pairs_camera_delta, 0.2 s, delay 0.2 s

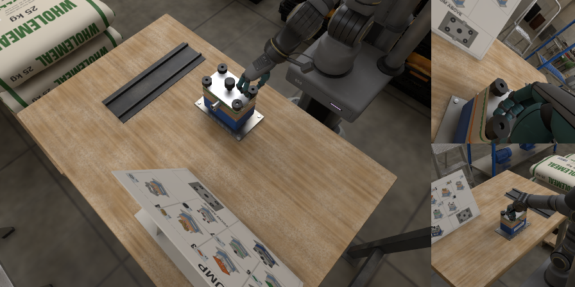R 104 -146 762, 2 44 90, -95 28 -12, 23, tips 4 21 103, 20 56 105, 4 58 106. Base. Camera 1603, -2 -44 -90

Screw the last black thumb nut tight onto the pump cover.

position x=+1 y=-23 z=-39 rotation rx=+0.1 ry=+0.2 rz=+0.4 grip=+18 thumb thumb_x=+6 thumb_y=-11 thumb_z=+0 index index_x=-1 index_y=+11 index_z=+0 middle middle_x=+0 middle_y=+11 middle_z=-1 | base forward=+0 left=+0 turn_left=+0.0
